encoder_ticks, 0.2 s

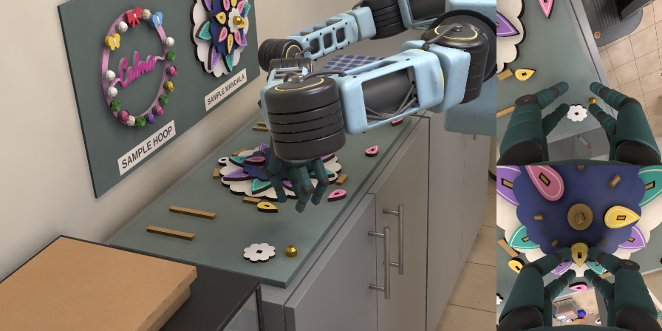R joints 73 11 -85 85 -100 91 6, 422 27 62, -12 3 -99, -38 -92 2, 21, tips 18 -18 131, 19 19 132, -19 15 130, -19 -13 130. L joints 97 70 -108 137 -97 80 -138, 336 219 96, 0 0 -100, -91 42 0, 29, tips 18 23 131, 19 -23 131, -19 -23 131, -19 22 131. Torso joints 677. Base. Camera -179 1299 747, 44 -78 -44, -89 -45 -9
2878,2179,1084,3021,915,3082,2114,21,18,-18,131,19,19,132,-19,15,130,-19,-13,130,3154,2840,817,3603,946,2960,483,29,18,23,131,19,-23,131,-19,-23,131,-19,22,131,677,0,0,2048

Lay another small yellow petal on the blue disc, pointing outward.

2873,2178,1079,3017,910,3076,2111,6,18,-16,131,19,13,130,-19,15,130,-19,-13,130,3154,2840,817,3603,946,2960,483,29,18,22,131,19,-23,131,-19,-23,131,-19,23,131,677,0,0,2048
